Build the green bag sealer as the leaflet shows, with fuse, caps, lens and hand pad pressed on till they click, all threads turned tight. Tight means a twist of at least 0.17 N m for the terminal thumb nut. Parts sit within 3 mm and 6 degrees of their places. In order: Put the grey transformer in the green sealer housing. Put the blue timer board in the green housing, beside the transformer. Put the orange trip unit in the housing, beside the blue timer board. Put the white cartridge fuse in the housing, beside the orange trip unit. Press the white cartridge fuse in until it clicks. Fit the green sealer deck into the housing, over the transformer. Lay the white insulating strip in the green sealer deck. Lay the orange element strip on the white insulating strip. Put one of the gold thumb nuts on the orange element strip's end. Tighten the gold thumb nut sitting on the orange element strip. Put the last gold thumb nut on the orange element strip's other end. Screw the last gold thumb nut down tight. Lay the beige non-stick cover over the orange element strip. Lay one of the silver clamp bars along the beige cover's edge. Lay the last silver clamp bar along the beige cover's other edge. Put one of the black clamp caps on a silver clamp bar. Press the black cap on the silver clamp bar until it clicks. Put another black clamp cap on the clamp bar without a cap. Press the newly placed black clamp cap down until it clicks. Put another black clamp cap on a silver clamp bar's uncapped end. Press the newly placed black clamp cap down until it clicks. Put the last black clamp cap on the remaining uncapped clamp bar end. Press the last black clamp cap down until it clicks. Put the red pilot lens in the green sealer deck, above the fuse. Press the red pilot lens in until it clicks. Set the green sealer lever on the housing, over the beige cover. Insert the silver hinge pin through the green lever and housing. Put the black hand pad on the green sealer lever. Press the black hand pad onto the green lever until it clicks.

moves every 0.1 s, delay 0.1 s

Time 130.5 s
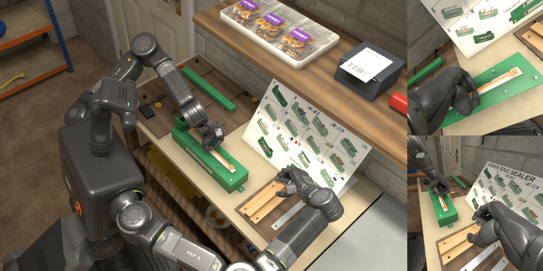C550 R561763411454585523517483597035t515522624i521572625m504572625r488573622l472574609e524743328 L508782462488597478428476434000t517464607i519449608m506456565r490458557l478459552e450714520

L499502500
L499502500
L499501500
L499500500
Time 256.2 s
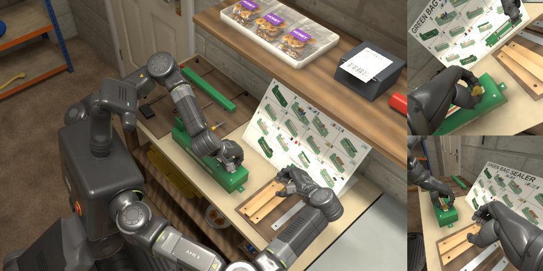C550 R561763411454586523517483597035t515522624i521572625m504572625r488573622l472574609e523741328 L524779442500600500419500442016t516469624i524438625m506439625r490459557l478459552e467714495

L499499498500520500500
L499499499499521500500
L499499499499521500500
L499499499500521500500
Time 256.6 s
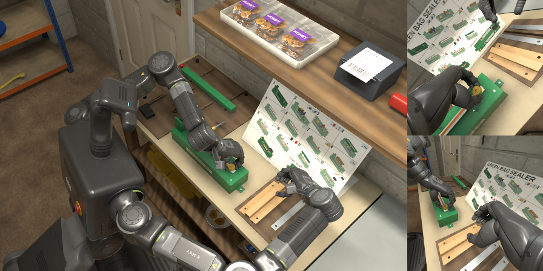C550 R561763411454585523517483597035t515522624i521572625m504572625r488573622l472574609e523742328 L524779442499600501406500466015t516469624i524438625m506439624r490458556l478458551e465721504

L498499498500520500500
L498499498499520500500
L498499498499521500500
L498499498500518500500
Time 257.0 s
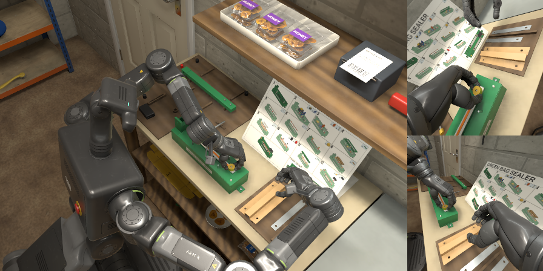C550 R561763411454585523517483597035t515522624i521572625m504572625r488573622l472574609e523742328 L525779442500600501401500489016t517469624i524438625m506439624r490457556l478458551e463723510

L498499498500513500500t496482494m500508497
L498499498499509500500
L497499499499508500500
L497499500500507500500
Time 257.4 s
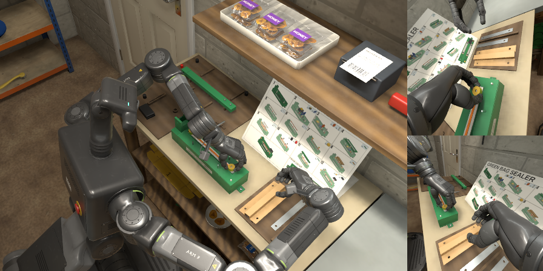C550 R561763411454585523517483597035t515522624i521572625m504572625r488573622l472574609e523742328 L525779441500600501401500512016t517469624i523438625m506439625r490457556l478458551e461726514

L498499499500507500500
L498499499500510500500
L498499500500515500500t494483494
L498499500500516500500
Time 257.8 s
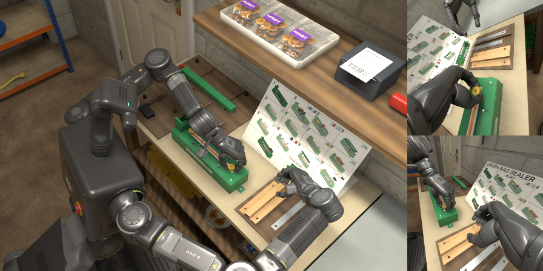C550 R561763411454585523517483597035t515522624i521572625m504572625r488573622l472574609e523742328 L525779441500600501403500523015t518469624i523438625m506439625r490457556l478458551e460727515

L498499500499512500500
L499499501500497500500
Lt490483494
hold
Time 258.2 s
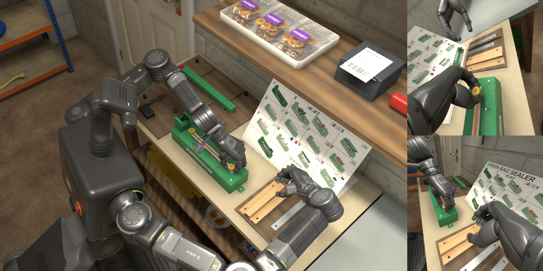C550 R561763411454585523517483597035t515522624i521572625m504572625r488573622l472574609e523742328 L525779441500600500406500534015t519469624i523438625m506439625r490457556l478458551e459729517

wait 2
Lt493488496i500505498m500506498
Lt498496499i500502499m500502499
Lt500501500i500499500m500499500
Lt500501500i499499500m500499500
L498499500t500502500i499498500m500498500
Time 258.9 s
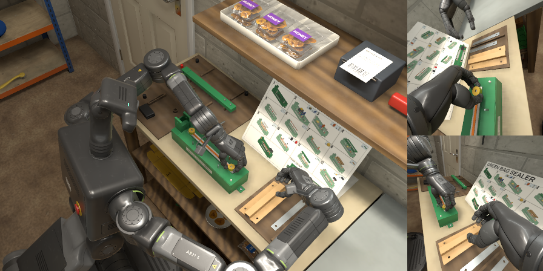C550 R561763411454585523517483597035t515522624i521572625m504572625r488573622l472574609e523742328 L525779441500600501405500530018t519471624i524437625m506437625r490457556l478458551e459729517

Lt499502500i500498500m500498500
Lt498506500i500494500m500494500r500501502l500501501
Lt497504500m500494500r500501504l500502504
Li500496500l501503504
Lt498501500r500501506l501501505
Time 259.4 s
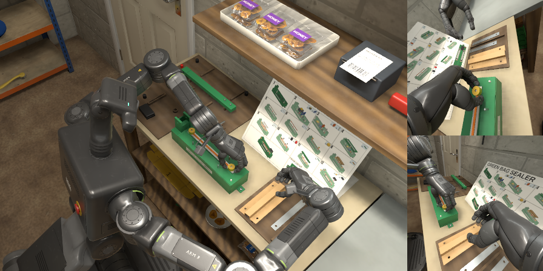C550 R561763411454585523517483597035t515522624i521572625m504572625r488573622l472574609e523742328 L524779441500600501405500531026t518474624i523433625m506433625r490458557l478459552e459729517

L499498500
L499494500r500501505l500500503
L499490500r500500502
L499488500r500500502l500500502
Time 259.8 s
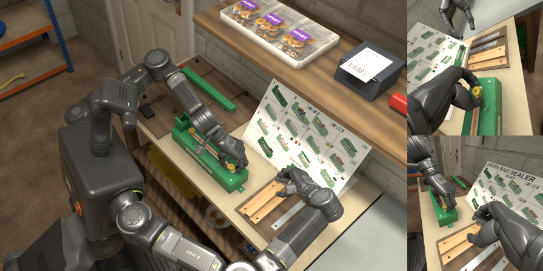C550 R561763411454585523517483597035t515522624i521572625m504572625r488573622l472574609e523742328 L524779441500600501405500531031t516476624i523430625m506430625r490459563l479461557e459728517

L498490500
L498494500
hold
L499499501
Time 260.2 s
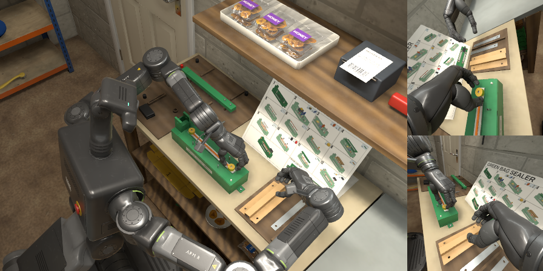C550 R561763411454585523517483597035t515522624i521572625m504572625r488573622l472574609e523742328 L524775441500600501405500531031t516476624i523430625m506430625r490460566l478461559e459727516

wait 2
Rt500498501i500502501m500501500
Rt500491502i501511502m500507501r500493497l500498500
Rt500479502i502523502m501518502r501477484l503483495
Rt500472499i502526500m502528501r502468464l507467477
Rt500476497i502522497m502527499r502477455l506468460
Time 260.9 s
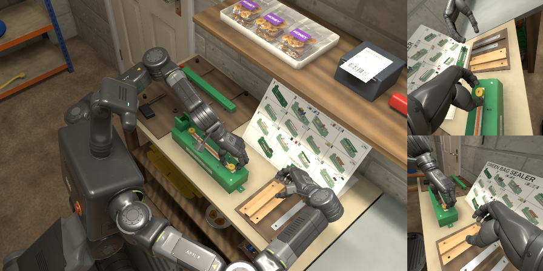C550 R561763411454585523517483597054t515512626i522584628m504579627r488563617l473569609e523742328 L524775441500600501405500531031t516476624i523430625m506430625r490460566l478461559e459727516

Rr501490466l503485460
Rr501499481l500497474
Rl500500492
Ri500499501r500501496l500500496 Lt499501500i500499500m500499500
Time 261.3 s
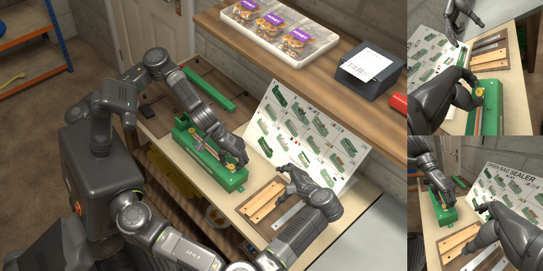C550 R561763411454585523517483597096t515489623i524605625m506605626r490539572l479539567e523742328 L524775441500600501405500531031t516476624i523430625m506430625r490460566l478461559e459727516

R498501501499497498500t500505501i500490501m500494500r500501498 L495497505499500499500t499502500i500498500m500498500
R496504503498492494500t500511501i500485501m500488500 L490494512498499499500
R494507505497487490500t500512501i500489500 L481489525495498499500
R492509507497483488500t500512500i500490500m500489500 L472484538493497499500e462500537
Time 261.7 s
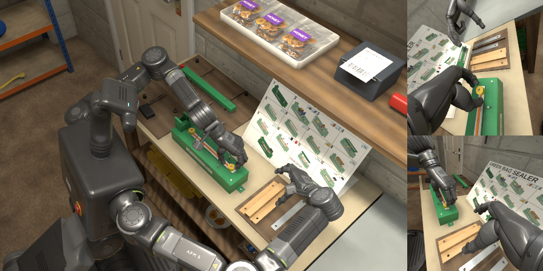C550 R561764411455587520512484598089t515494624i524595626m506600626r490540566l478539560e524742329 L523775443501600500405501530034t515478624i523429625m506428625r490460566l478461559e457727519

R491510507496481487500t500511500i500488500m500489500 L465481548491496499500
R491511507496480486500t500512500i500489500m500488500 L461480553491495499500
R492511506496481486500t500512500i500489500m500488500 L460482554491495499500
R492512505496481486500t500511500i500495500m500488500 L460485555490496499500e428514535
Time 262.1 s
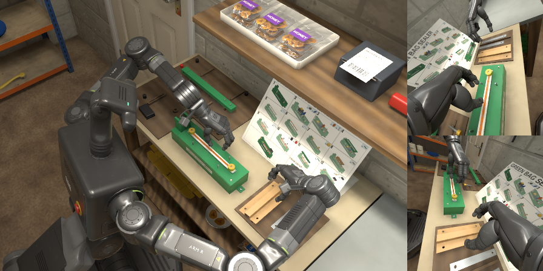C550 R559768413466594507488488599064t515507624i524583626m506588626r490540566l478539560e527741334 L513769458503599490403505526035t515478624i523428625m506428625r490460566l478461559e438729535

R491512506496481486500t500509500i500495500m500495500 L459489555490496499500e424517528
R491512506496481486500t500502500i500496500m500495500 L458492556490495499500e421519520
R491511506497481486500t500502500i500497500 L458496557491495499500e422520511
R492512505496481486500t501510498i499494499m500492498r500500498l501500498 L459499557491496499500e423519503
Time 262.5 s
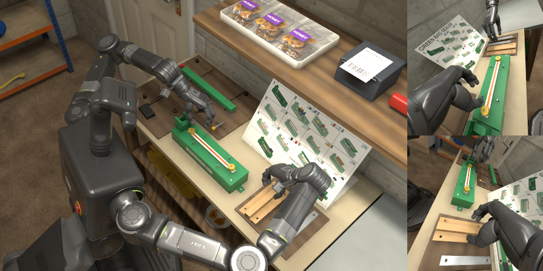C550 R556774415488599494457500590040t515519625i524574626m506576626r490540566l478539560e529741338 L495763482506597475402511517035t515478624i523428625m506428625r490460566l478461559e407735547

R492514504496482487500t500502500i500499500m500499500r500500499l501500500 L459500557490496499500
R493517504497484489500i500501500 L459499556490495498500
R495518502498489493500r500500501 L459500555491495499500
R498516500e500502500 L460500555491496499500
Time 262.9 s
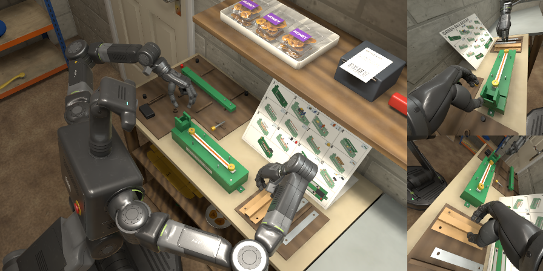C550 R554780417507599489438513577034t515523624i523572625m506572625r490540565l479539560e530741341 L478763504511592463402515509035t515478624i523428625m506428625r490460566l478461559e377742546

R499510499500499499500 L464500548492497499500
R500505499 L469500542493497499500
R500502500 L477499530495497499500
L485499519497498500500
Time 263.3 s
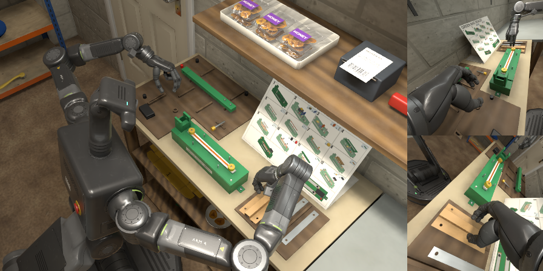C550 R553785417511599488434516574037t515521625i523573625m506573626r490540566l479539560e530742341 L464763524515587453402518501035t515478624i523428625m506428625r490460566l478461559e358745539

L492499509498499500500
L497499503
hold
hold
